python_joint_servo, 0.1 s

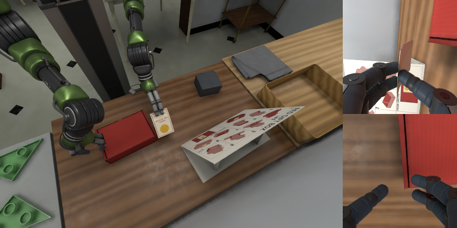R joints -18 9 78 -38 -99 -74, 499 -157 149, 0 0 -100, 0 100 0, 31, tips 0 -25 146, 12 24 146, -12 24 146. L joints -19 -19 99 -8 -56 18, 480 130 169, 90 -7 -42, -42 4 -91, 0, tips 0 5 145, 12 -8 146, -12 -7 147. Torso joints 830. Base. Camera 770 13 736, -40 25 -88, 48 88 3
right.servo_j([-0.311, 0.163, 1.355, -0.666, -1.722, -1.295])
right.gripper.move(0.031)
right.move_thumb(0.000, -0.025, 0.146)
right.move_index(0.012, 0.024, 0.146)
right.move_middle(-0.012, 0.024, 0.146)
left.servo_j([-0.338, -0.340, 1.731, -0.142, -0.975, 0.314])
left.gripper.move(0.000)
left.move_thumb(0.000, 0.005, 0.145)
left.move_index(0.012, -0.008, 0.146)
left.move_middle(-0.012, -0.007, 0.147)
torso.move(0.830)
base.move(0.000, 0.000, 0.000)

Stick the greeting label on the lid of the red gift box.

right.gripper.move(0.032)
right.move_index(0.012, 0.024, 0.147)
right.move_middle(-0.012, 0.024, 0.147)
left.servo_j([-0.664, -0.308, 1.702, -0.289, -1.046, 0.715])
left.move_thumb(0.000, -0.009, 0.138)
left.move_index(0.012, 0.004, 0.141)
left.move_middle(-0.012, 0.008, 0.140)
